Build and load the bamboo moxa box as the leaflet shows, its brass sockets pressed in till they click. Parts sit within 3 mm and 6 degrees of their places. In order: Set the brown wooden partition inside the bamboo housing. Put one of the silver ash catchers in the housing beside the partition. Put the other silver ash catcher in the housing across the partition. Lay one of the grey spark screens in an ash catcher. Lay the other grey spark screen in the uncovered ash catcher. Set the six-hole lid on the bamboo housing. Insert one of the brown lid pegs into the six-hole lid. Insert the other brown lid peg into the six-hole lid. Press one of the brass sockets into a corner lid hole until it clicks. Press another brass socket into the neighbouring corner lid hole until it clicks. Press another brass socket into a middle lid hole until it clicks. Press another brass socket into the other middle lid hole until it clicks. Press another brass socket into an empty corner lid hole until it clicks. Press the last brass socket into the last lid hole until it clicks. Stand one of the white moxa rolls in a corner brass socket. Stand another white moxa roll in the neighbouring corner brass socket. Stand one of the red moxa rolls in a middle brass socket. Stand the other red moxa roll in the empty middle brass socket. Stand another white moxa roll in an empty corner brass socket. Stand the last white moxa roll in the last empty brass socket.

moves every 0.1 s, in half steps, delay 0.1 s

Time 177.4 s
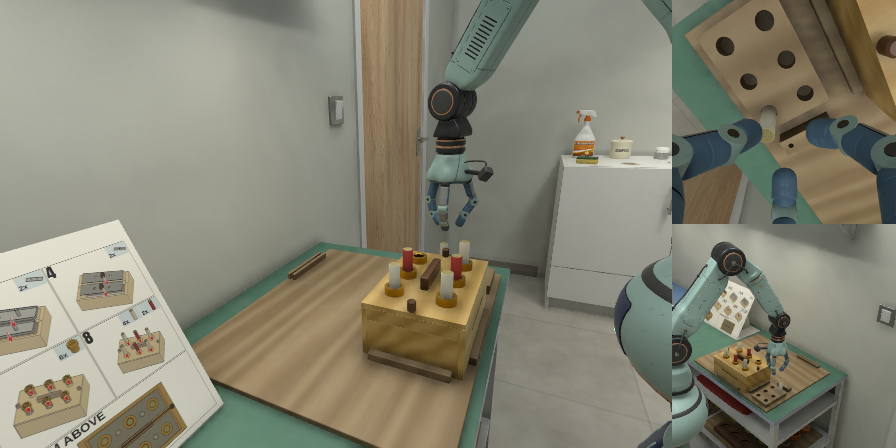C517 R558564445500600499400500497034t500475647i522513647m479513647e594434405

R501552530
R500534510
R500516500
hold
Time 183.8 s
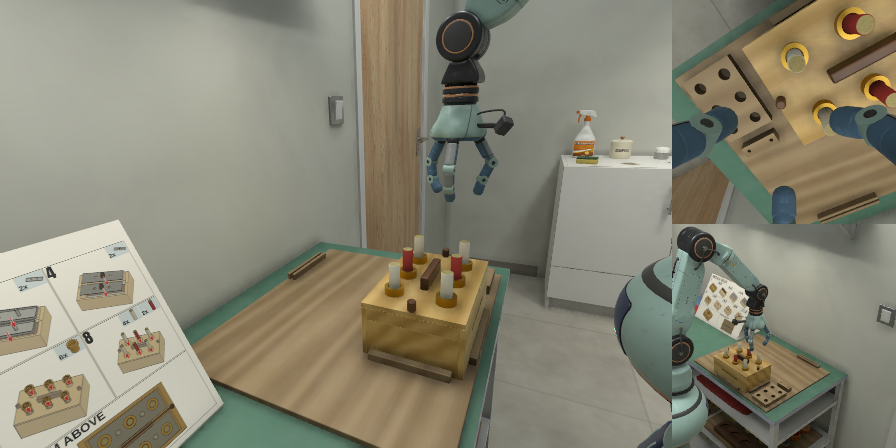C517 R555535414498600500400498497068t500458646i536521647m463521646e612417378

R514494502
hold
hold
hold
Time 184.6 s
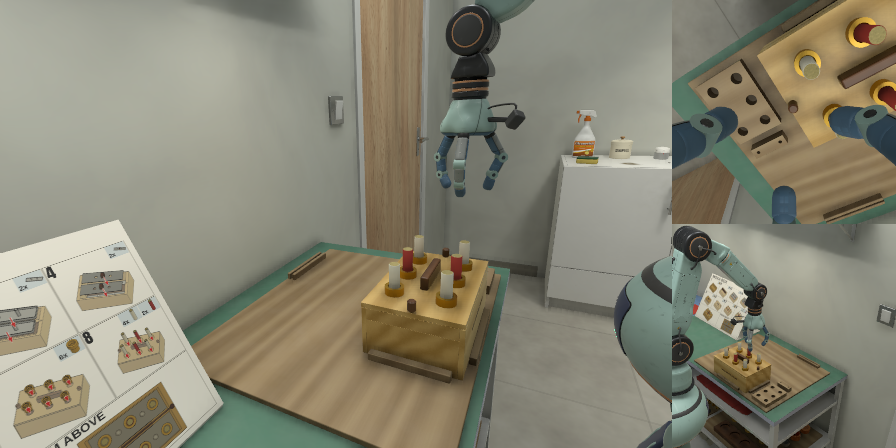C517 R557535414499600500400499497068t500458646i536521647m463521646e613417378

hold
hold
hold
hold
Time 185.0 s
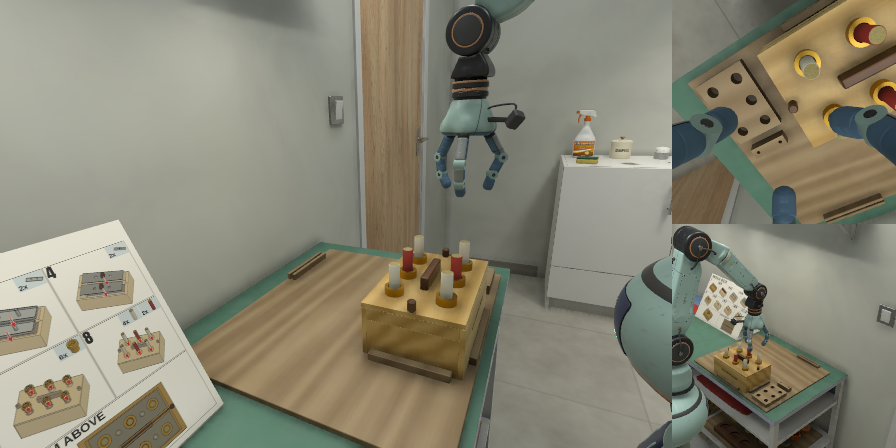C517 R557535414499600500400499497068t500458646i536521647m463521646e613417378

done
